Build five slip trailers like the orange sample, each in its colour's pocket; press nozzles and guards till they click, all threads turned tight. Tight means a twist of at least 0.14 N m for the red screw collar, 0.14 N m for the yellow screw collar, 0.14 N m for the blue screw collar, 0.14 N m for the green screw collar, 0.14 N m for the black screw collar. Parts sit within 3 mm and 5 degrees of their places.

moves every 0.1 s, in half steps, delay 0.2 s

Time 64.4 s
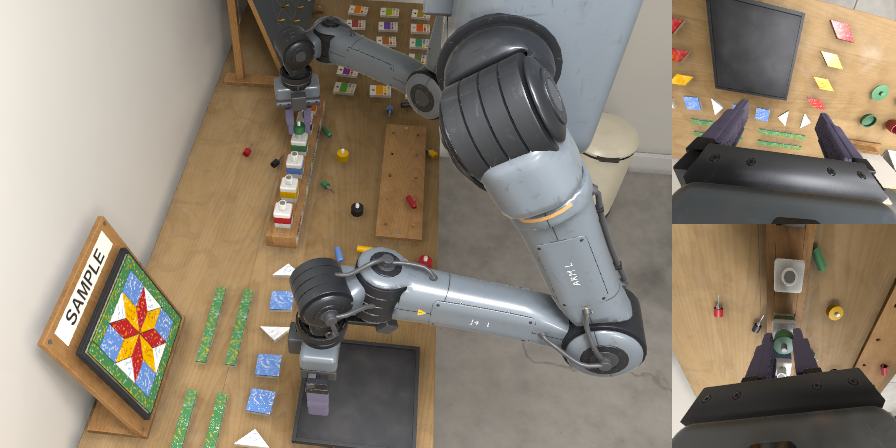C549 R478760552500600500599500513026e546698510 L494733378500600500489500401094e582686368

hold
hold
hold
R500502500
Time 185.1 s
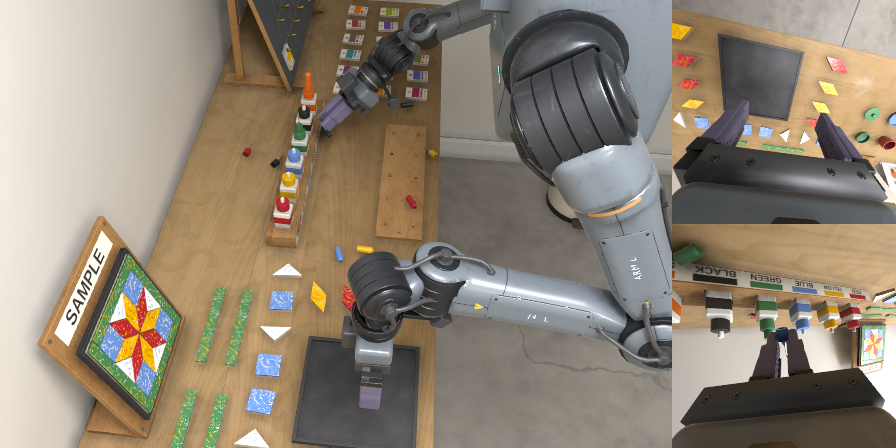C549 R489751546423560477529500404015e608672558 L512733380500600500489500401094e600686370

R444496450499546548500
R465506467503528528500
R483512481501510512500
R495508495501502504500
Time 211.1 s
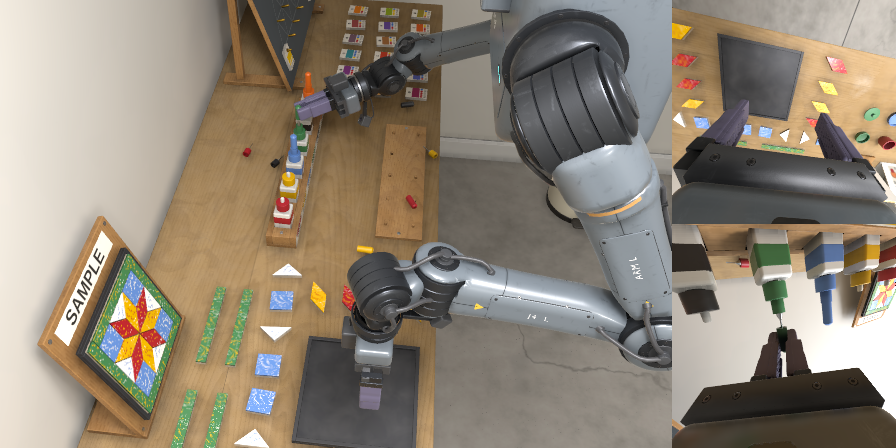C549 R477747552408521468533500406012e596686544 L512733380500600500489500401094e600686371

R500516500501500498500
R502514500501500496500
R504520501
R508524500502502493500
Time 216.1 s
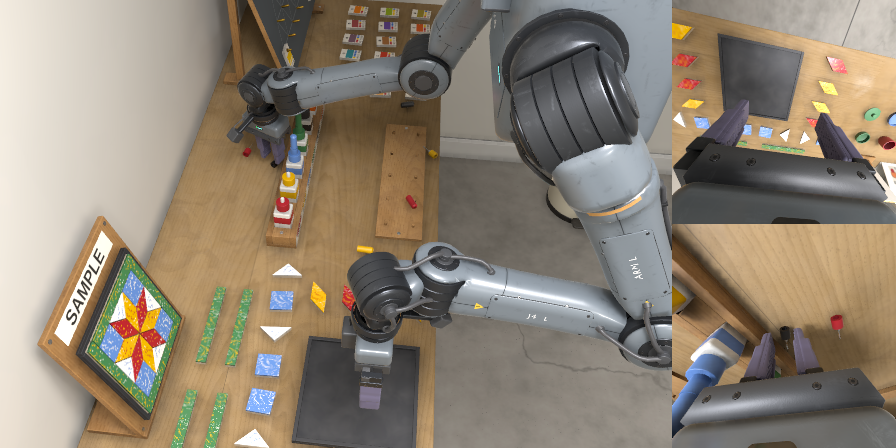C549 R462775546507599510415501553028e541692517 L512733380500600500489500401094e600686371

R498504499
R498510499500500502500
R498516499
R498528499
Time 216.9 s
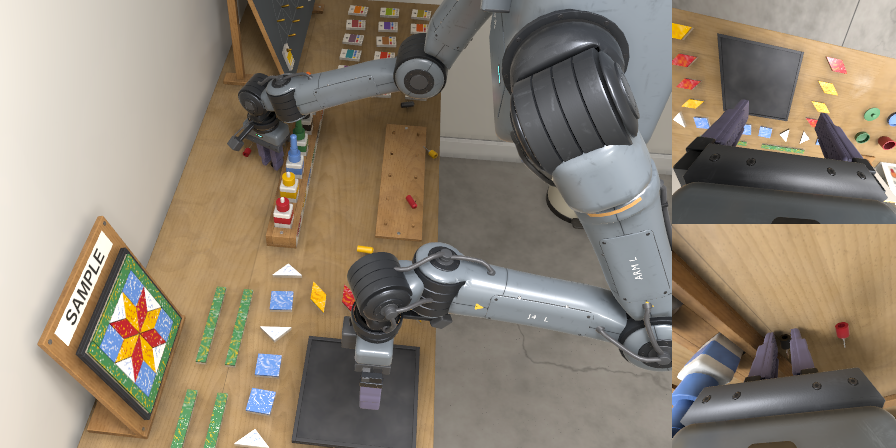C549 R462780545506599510415500553021e538691517 L512733380500600500489500401094e600686371

R500510500e501500506
Re504500507
hold
hold
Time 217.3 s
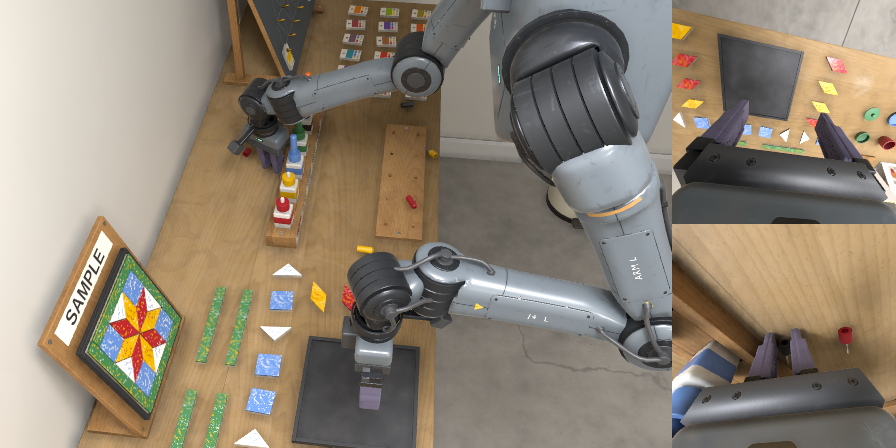C549 R462782545506599510415500553022e537690517 L512733380500600500489500401094e600686371

hold
R500504502502500500478
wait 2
R500504502500500502500
hold
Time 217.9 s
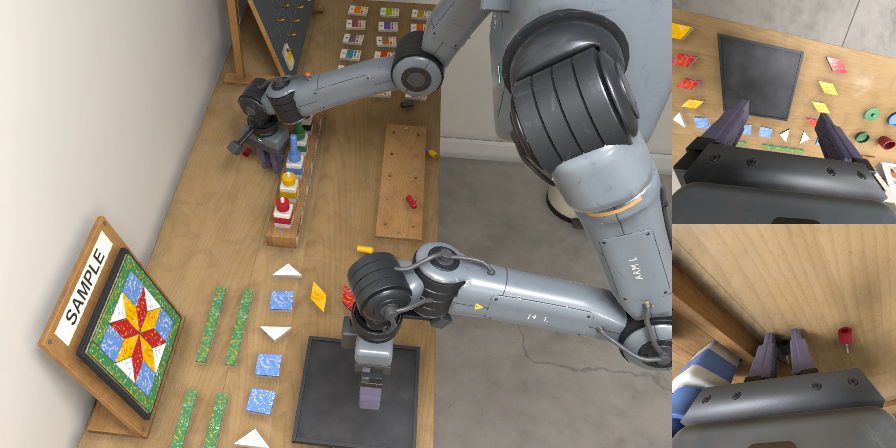C549 R462782545507599511415500553022e537690518 L512733380500600500489500401094e600686371

hold
R500492502502498500500
R500472502502492500500
R495452487500474498500
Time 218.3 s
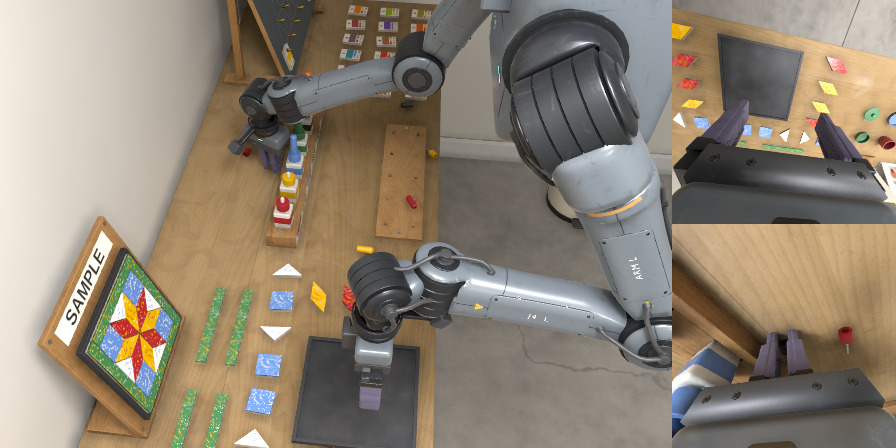C549 R462782545506599510415500553015e538690517 L512733380500600500489500401094e600686371

R489440464498448499500
R487464456498438500500
R491522465500444500500
R495552479500460500500
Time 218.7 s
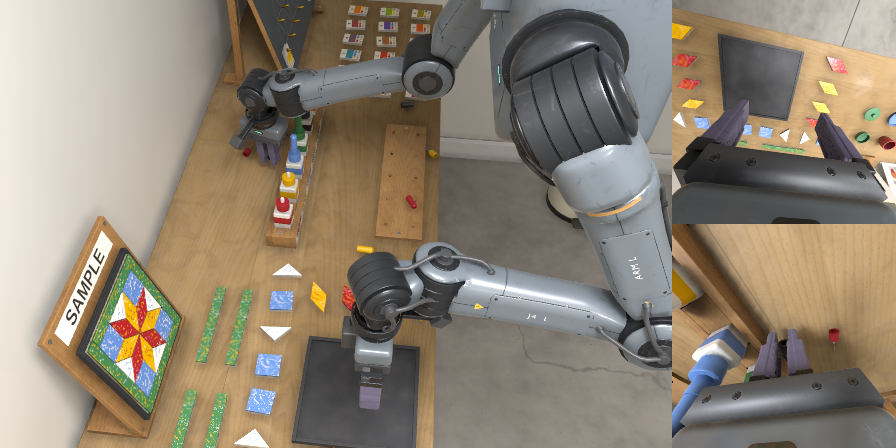C549 R460773542504599511406500533015e543693518 L512733380500600500489500401094e600686371

R496542491500478500500
R498522499500490500500
R500508502
hold
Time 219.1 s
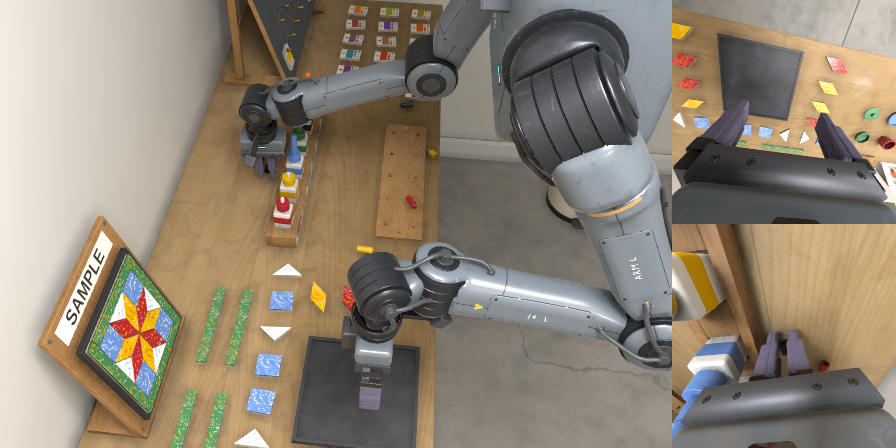C549 R459779536501599512400500502015e543693518 L512733380500600500489500401094e600686371

hold
hold
R498506500
R500510500
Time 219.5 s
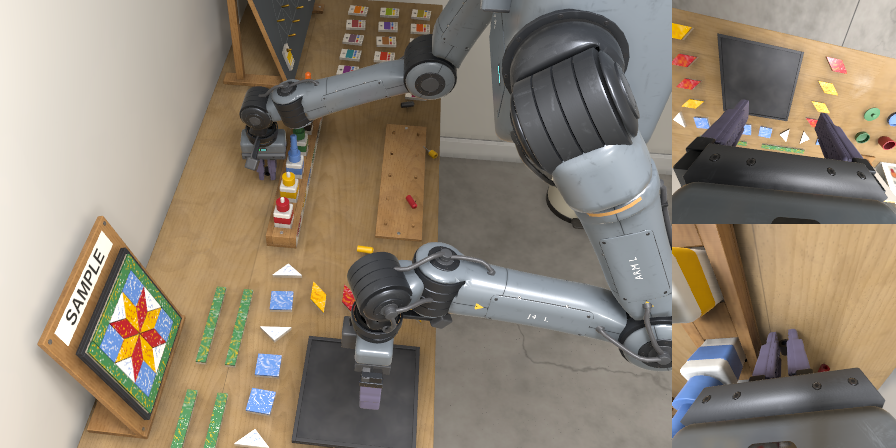C549 R459780537500599512400500500015e542692518 L512733380500600500489500401094e600686371

R500508498
R500506500
hold
hold
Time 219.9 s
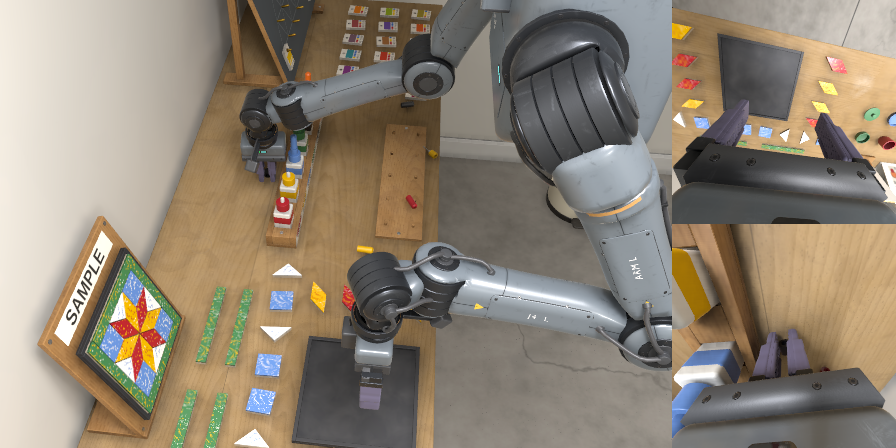C549 R459782536500599512400500500015e541692518 L512733380500600500489500401094e600686371

hold
R500502500500500500518
hold
hold
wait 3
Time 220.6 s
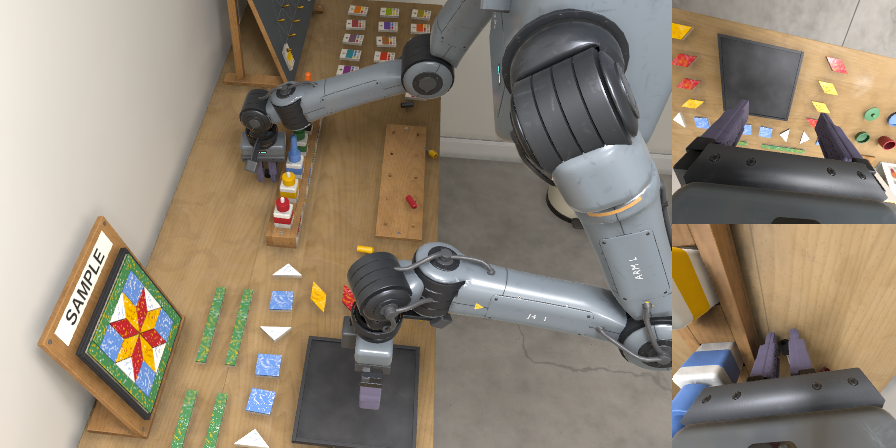C549 R459782537500599512400500500026e541692518 L512733380500600500489500401094e600686371

R500492500
R500474502
R500464508490500500500
R501462520473500500500
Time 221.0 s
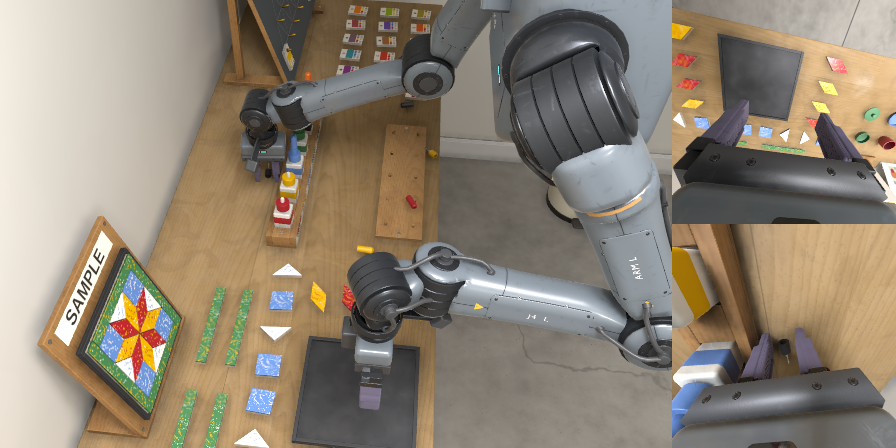C549 R459782536500599512400500500033e542692518 L512733380500600500489500401094e600686371

R502472524465500500500
R502488518465502500500
R501500506471502499500
R500506500482500500500
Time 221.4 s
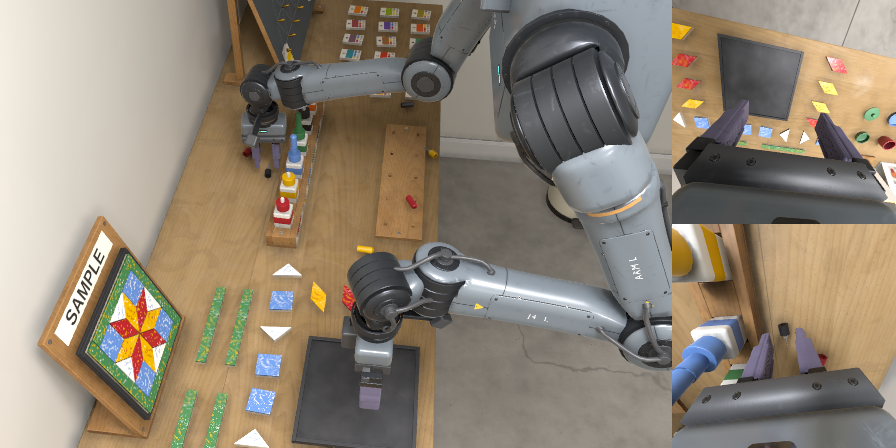C549 R459774540500600495400500501033e542692516 L512733380500600500489500401094e600686371

R500506498490500500500
hold
hold
hold
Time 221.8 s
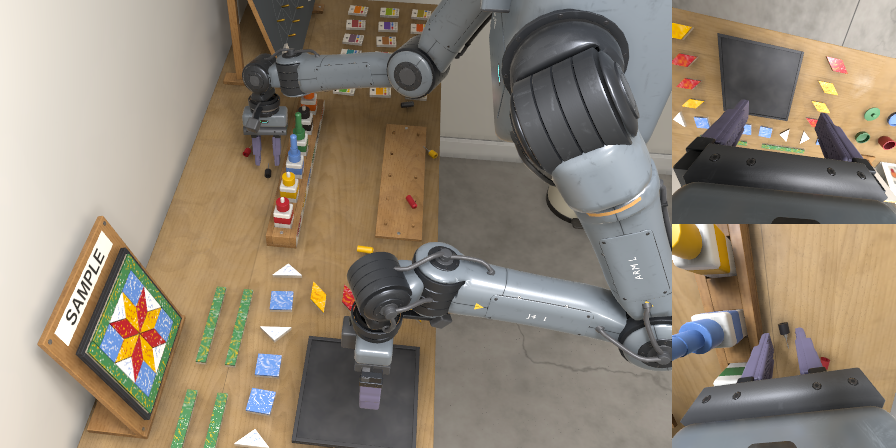C549 R460775541500598479400500501033e536690515 L512733380500600500489500401094e600686371

R500512500500494500500
R500526498500488500500
R498528499500490500500
R498524500
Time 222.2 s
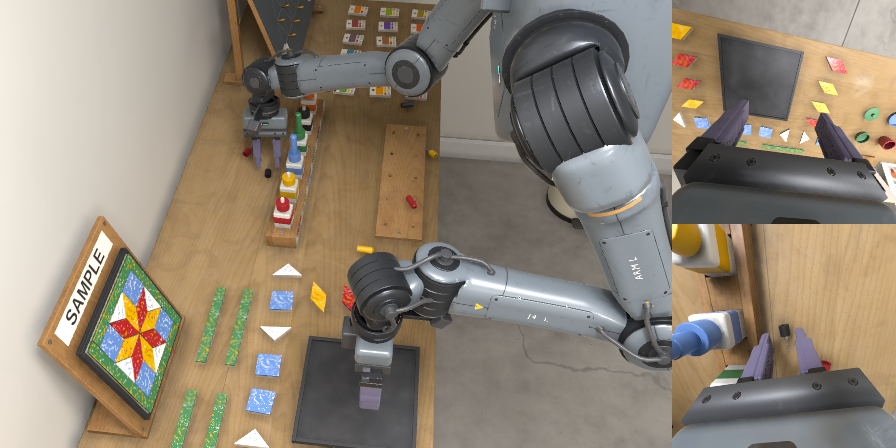C549 R460777541501598479400500498033e536690516 L512733380500600500489500401094e600686371

R498516500
R500510500
hold
hold
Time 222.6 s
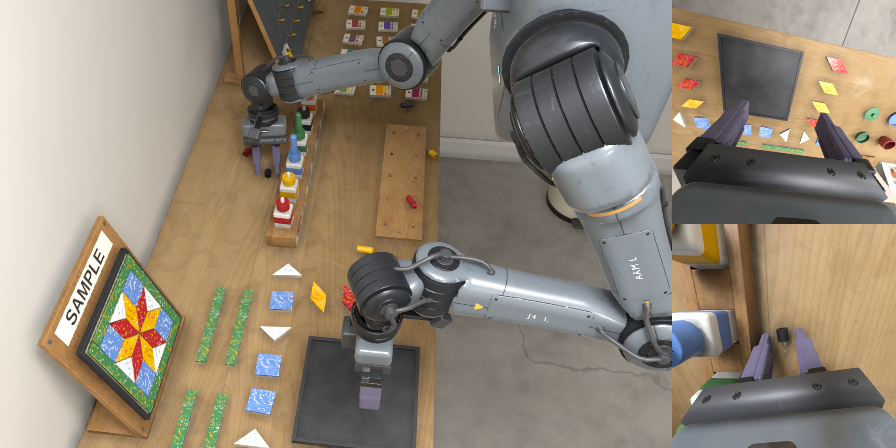C549 R459781541501598479400500495033e533688519 L512733380500600500489500401094e600686371

hold
hold
R500502500500500500467
hold
hold
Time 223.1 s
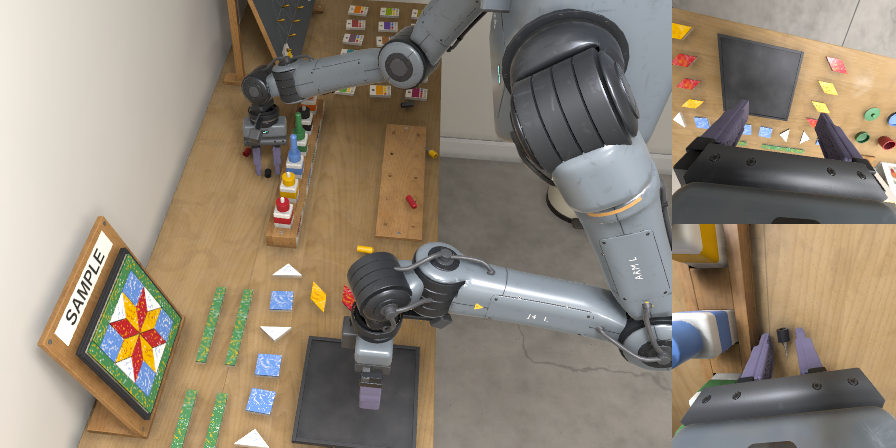C549 R459782541501598479400500495033e533688519 L512733380500600500489500401094e600686371

hold
hold
hold
R500488500
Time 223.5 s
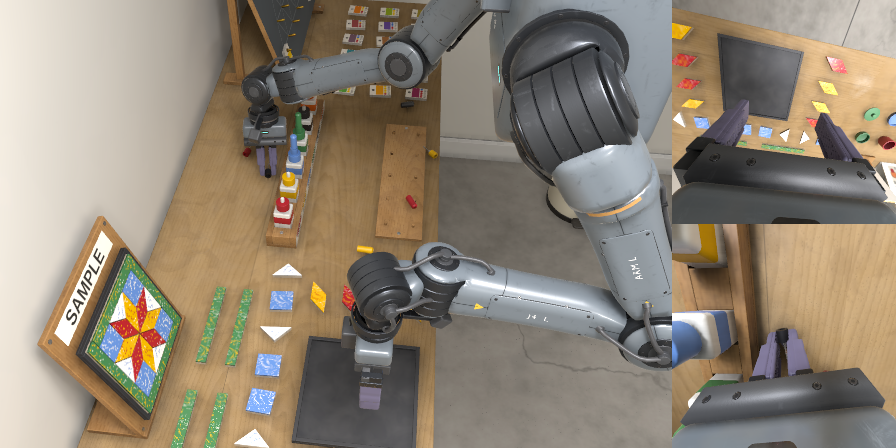C549 R459782541501598479400500495015e533688519 L512733380500600500489500401094e600686371

R500470500
R501444498500496500500
R500412498500492500500
R500394502506476501500
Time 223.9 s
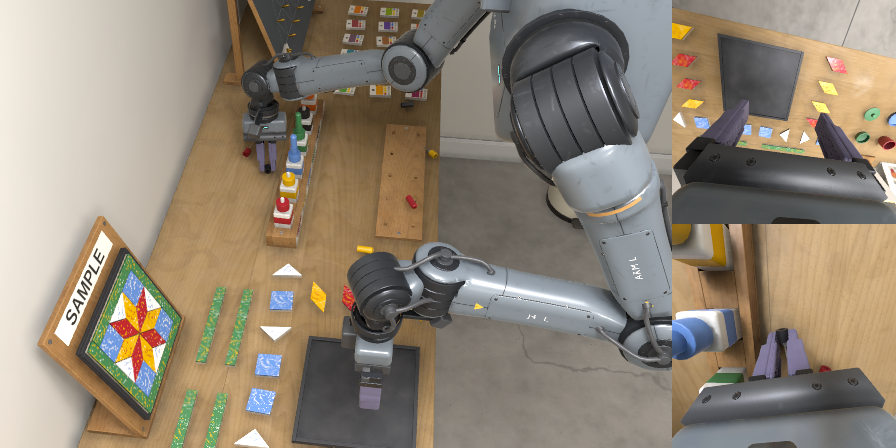C549 R459777541501598479400500495014e534689518 L512733380500600500489500401094e600686371

R501388506515450503500
R505402511527430508500
R508428523535418516500
R513454530539412525500
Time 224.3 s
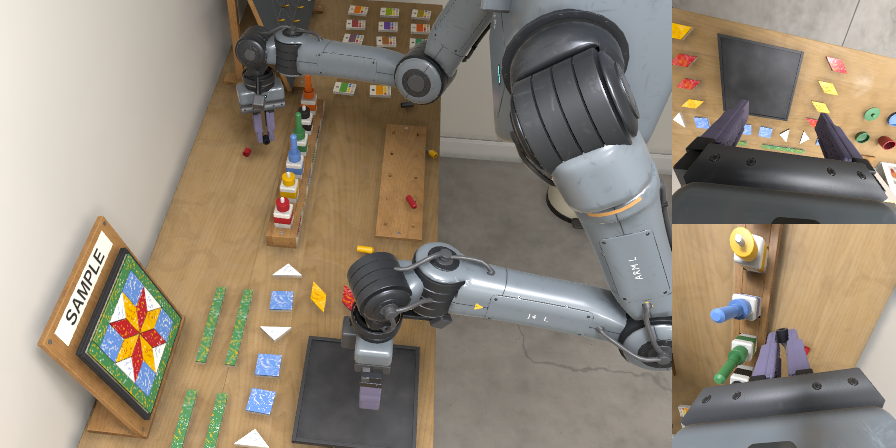C549 R459754541503599489405499468014e540692513 L512733380500600500489500401094e600686371

R515472537540414536500e602518553
R518484539536420547500e628506578
R522492540530426554500
R526494537522436558500
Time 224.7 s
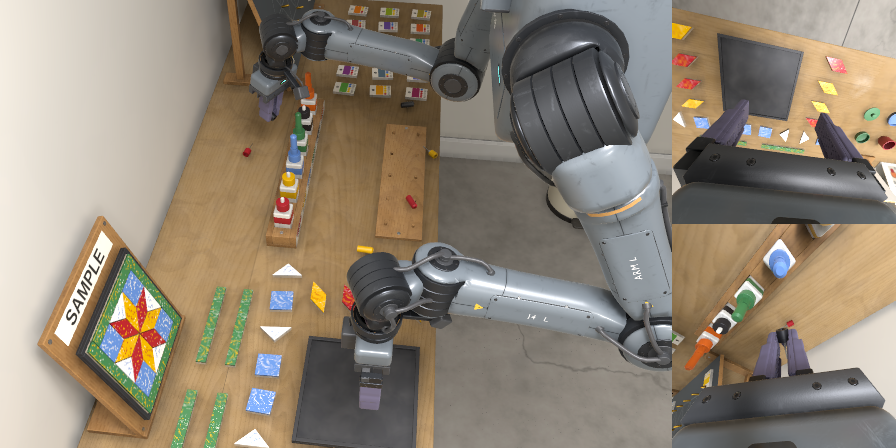C549 R462744549478597514444500417014e557696521 L512733380500600500489500401094e600686371

R527492537517450562500
R528490538512468565500e624460527
R534488547510484567500
R538494555510496567500
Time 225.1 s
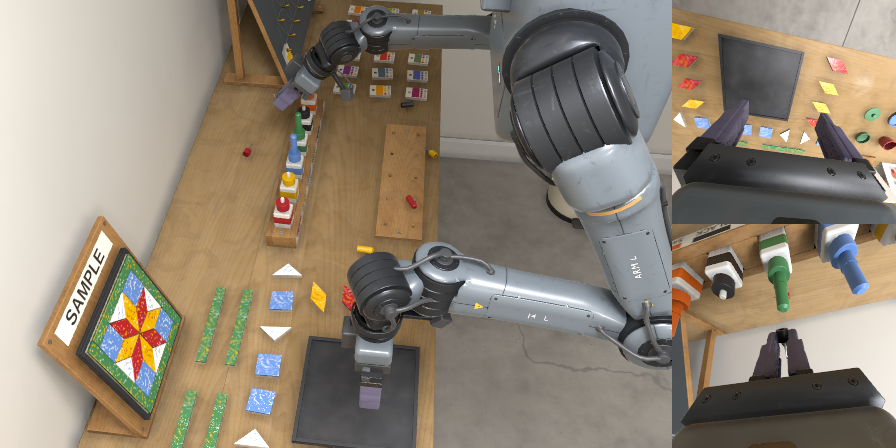C549 R468743557434574510485500401014e589689542 L512733380500600500489500401094e600686371

R543502557510500566500
R539518548507502556500
R531540534505502536500
R517546519502502518500
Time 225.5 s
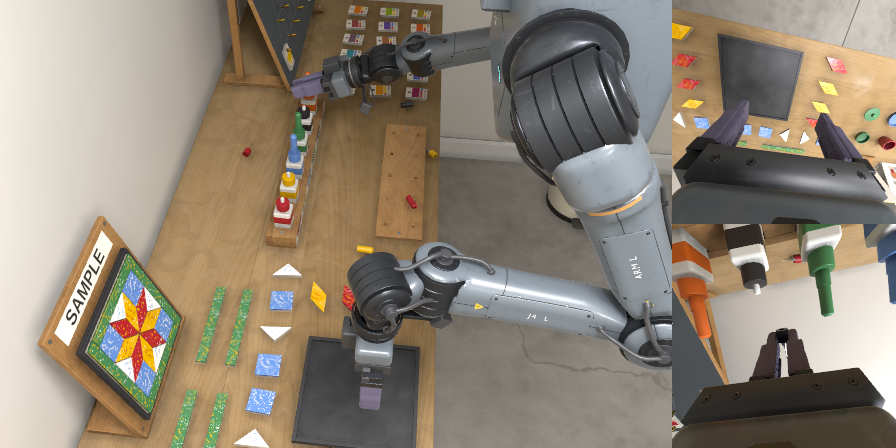C549 R476742568406534510489500401014e605686537 L512733380500600500489500401094e600686371

R506538509
R500524502500500502500
R500510500
hold
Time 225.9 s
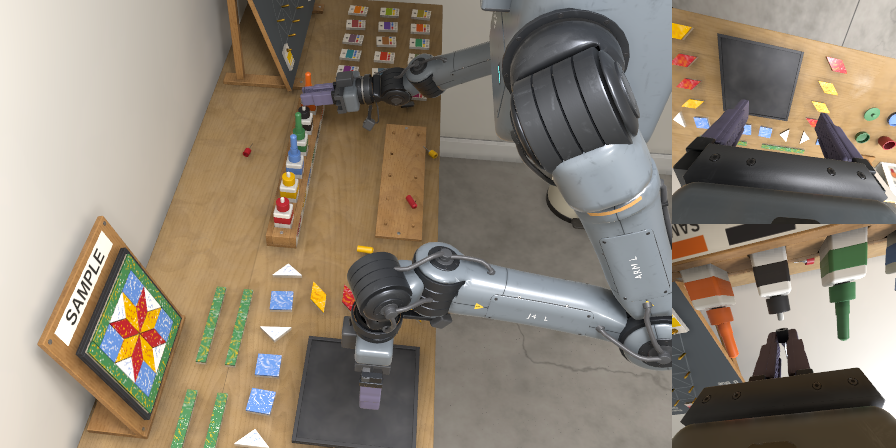C549 R479751571403521511489500401014e602688535 L512733380500600500489500401094e600686371

hold
R498504500500500498500
R498508499
R498508499
R498510500
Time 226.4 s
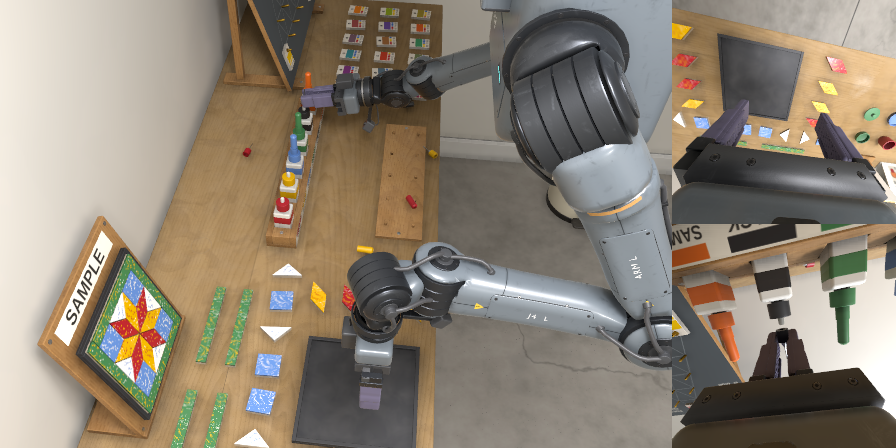C549 R479752571403521511489500401014e601689535 L512733380500600500489500401094e600686371

R500512500
R500510500
hold
R502508500
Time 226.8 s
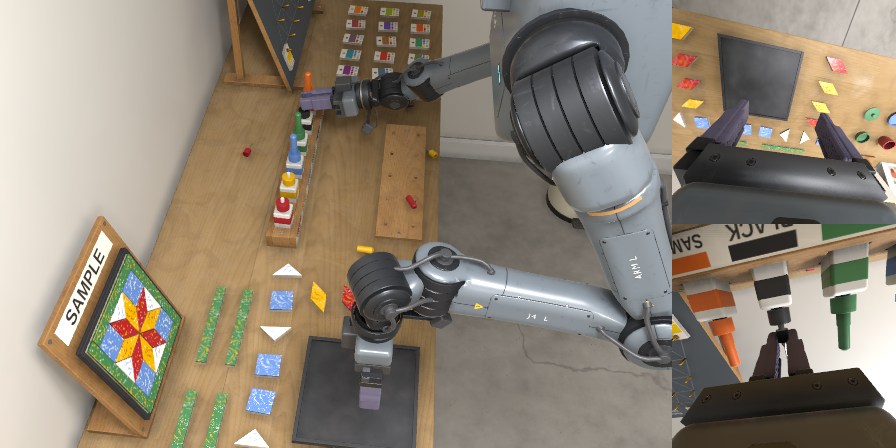C549 R479753571403521511489500401014e599689535 L512733380500600500489500401094e600686371

hold
hold
R504514499
R504520499499500496500
R504524499501500494500
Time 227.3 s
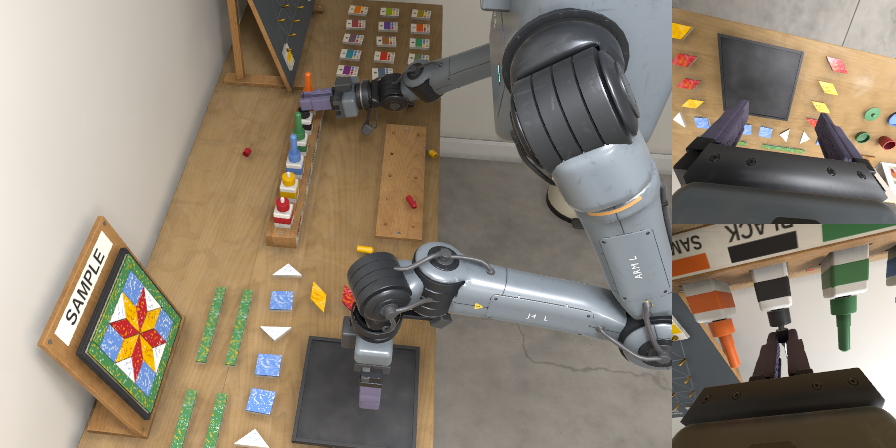C549 R479754571403520511489500401014e599689535 L512733380500600500489500401094e600686371

R506528499500502490500
R510532498
R510530498498500490500
R508530498
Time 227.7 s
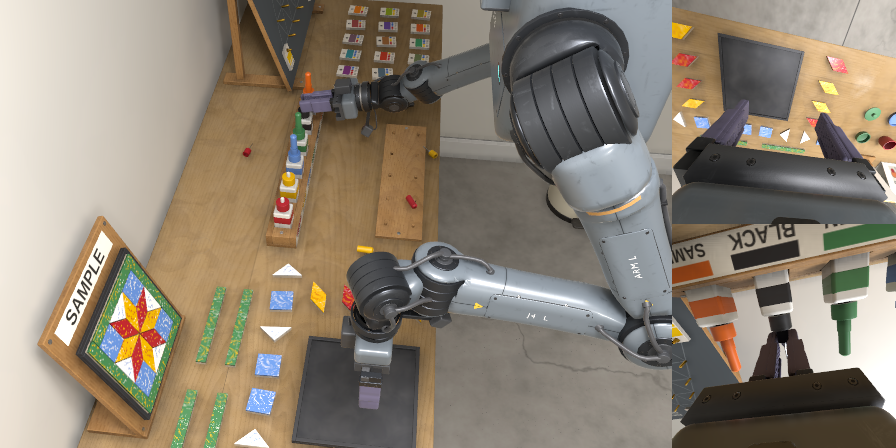C549 R479755571403521511489500401014e598689535 L512733380500600500489500401094e600686371

R508532498499502488500
hold
hold
R508524498498502492500
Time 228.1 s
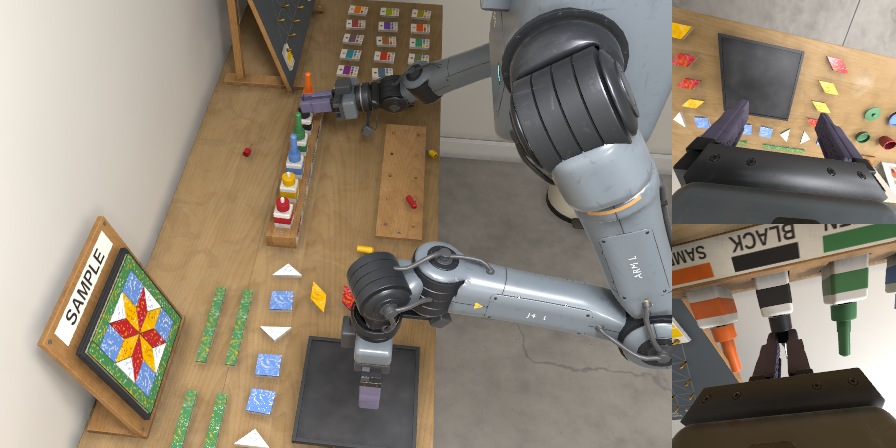C549 R479755571403521511489500401014e598689535 L512733380500600500489500401094e600686371

R506514499499502496500
R504506499
R502498500500500498500
R502496500
hold
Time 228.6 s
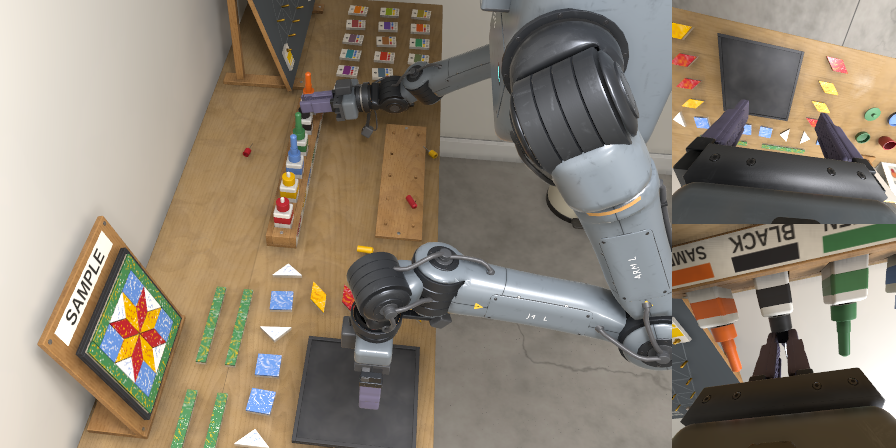C549 R479755571403521511488500401014e598690535 L512733380500600500489500401094e600686371

hold
R500500500
R500500500500500500518
R500502500
R500504500
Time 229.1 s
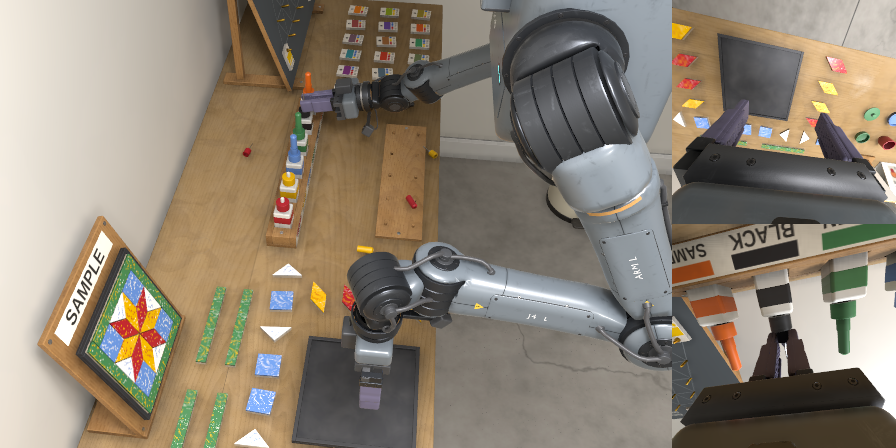C549 R479755571403521511489500401014e599689535 L512733380500600500489500401094e600686371

R500504498
R500500498
R506484499500496500500
R513464495500490498500
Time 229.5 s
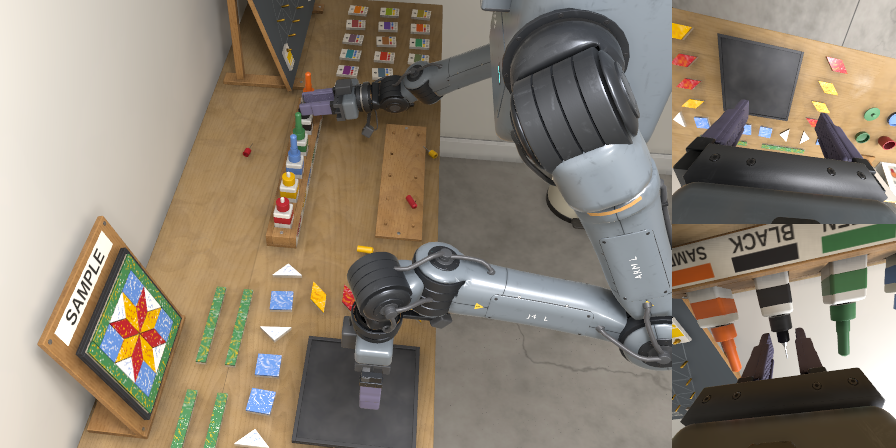C549 R479755571403521511489500401032e598690535 L512733380500600500489500401094e600686371

R519438485500478492500
R516422471500466482500
R501442452504456456500
R487478437510452432500
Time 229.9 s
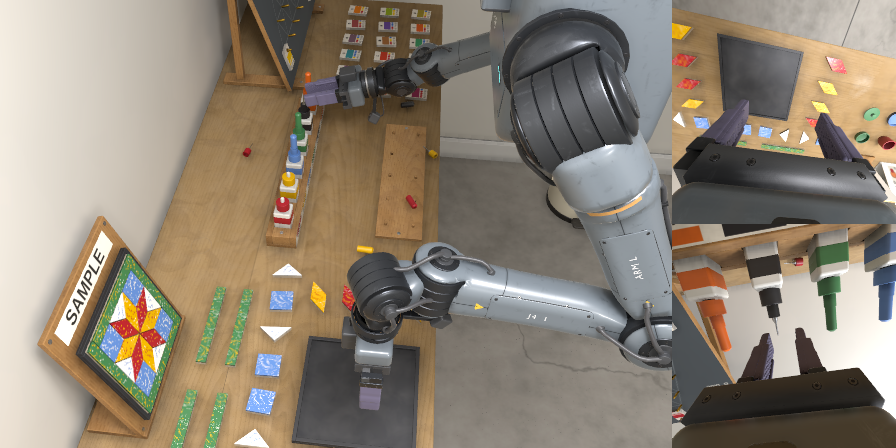C549 R482745568403526499501500400032e605685540 L512733380500600500489500401094e600686371

R488500441518454423500
R495512456525456426500
R505512476527458440500
R507506496523460457500
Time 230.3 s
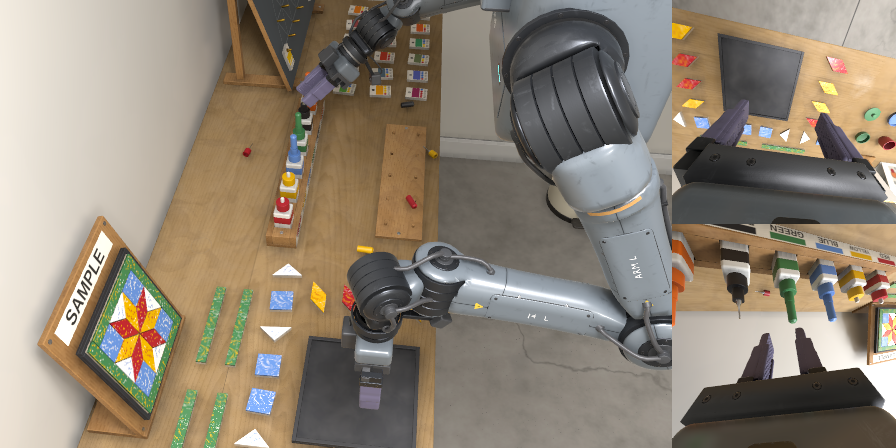C549 R480741556433569475535500406032e602670564 L512733380500600500489500401094e600686371

R509504502513466476500
R504500501504474491500
R503502497501484498500
R498500500500494500500
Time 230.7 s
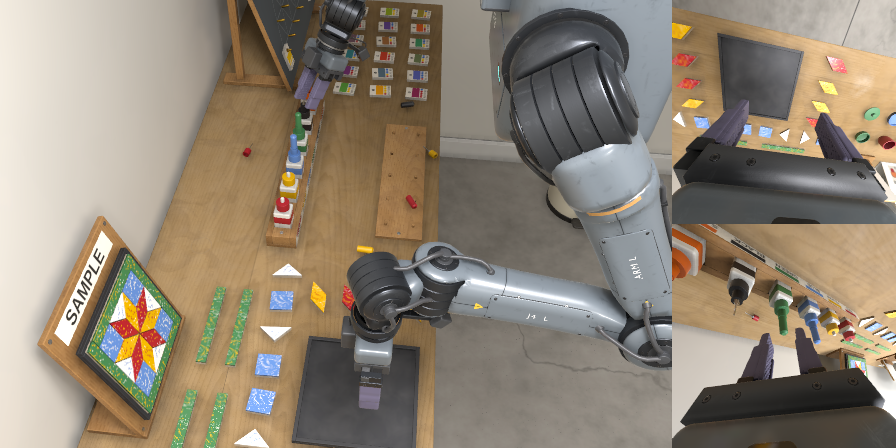C549 R482742554461588472560500420032e582663576 L512733380500600500489500401094e600686371

hold
R500500500
hold
B493499500
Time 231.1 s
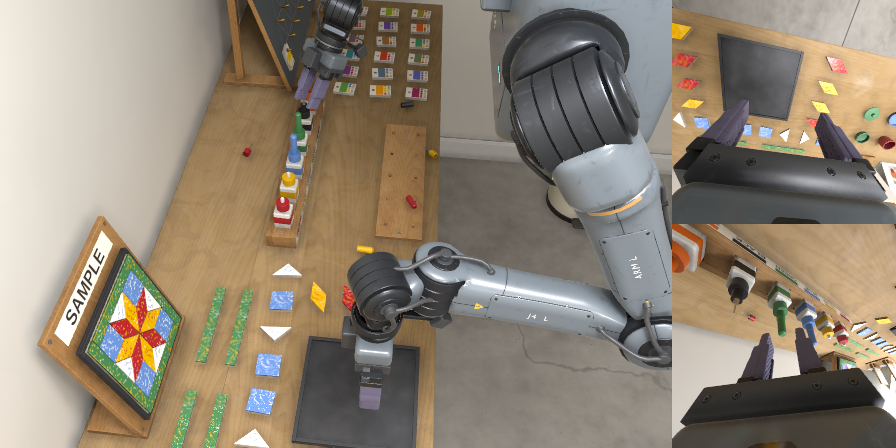C549 R482742554463588470563500423032e579663577 L512733380500600500489500401094e600686371

B480497500
B465494500
B454492500
B450491500
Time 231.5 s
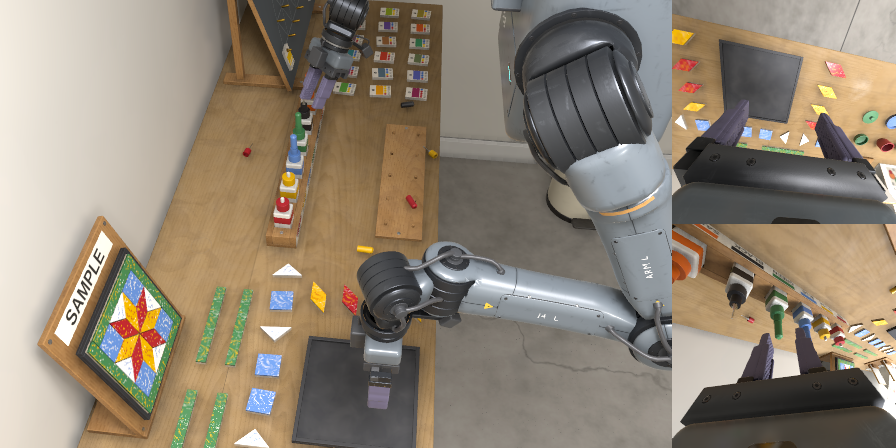C549 R487742554463588470563500423032e583663577 L517733380500600500489500401094e604686371

B454492499
B465494499
B480497500
hold
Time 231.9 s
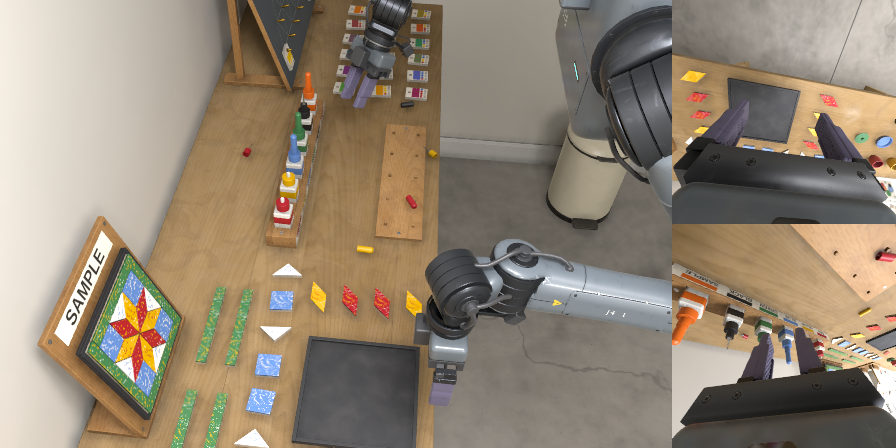C549 R510742555463588470563500422032e604663578 L540733382500600500489500401094e625686372

hold
hold
hold
hold
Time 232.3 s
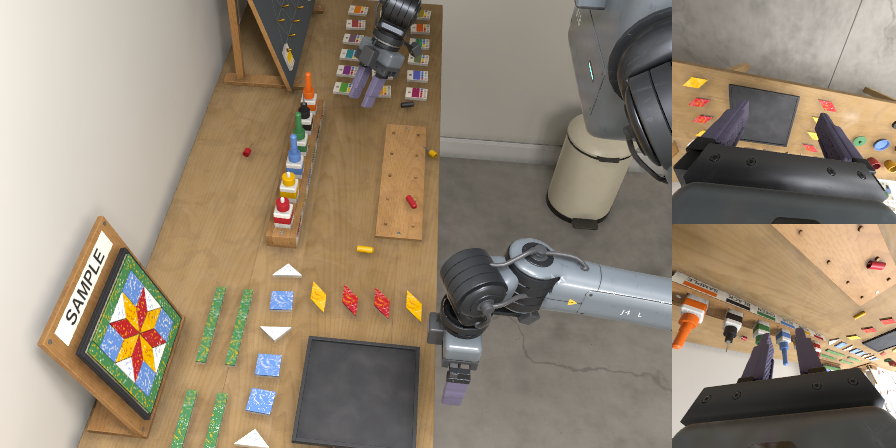C549 R512742555462588470563500422032e610663578 L542733382500600500489500401094e630686372

hold
R510502516501510498503
R523506534503522495500
R540520556507534488500
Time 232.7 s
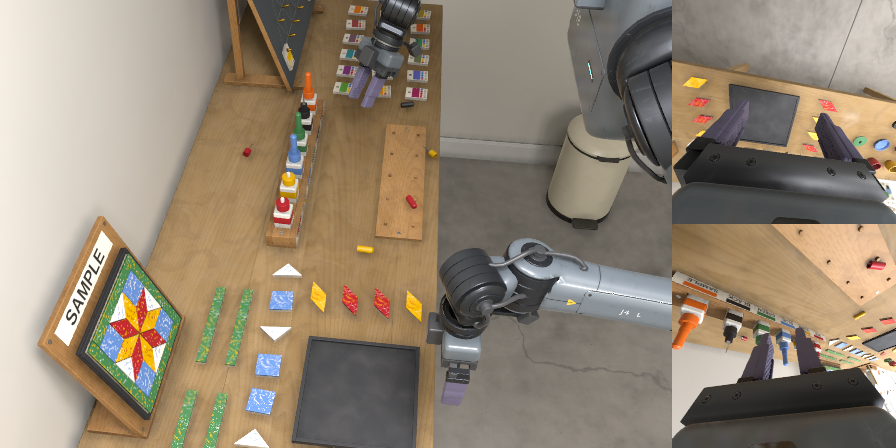C549 R512742556462588470562500422032e609663578 L542733382500600500489500401094e630686372

R553534572510544481500
R558544578511544477500
R561552580510538475500
R561554580508530473500
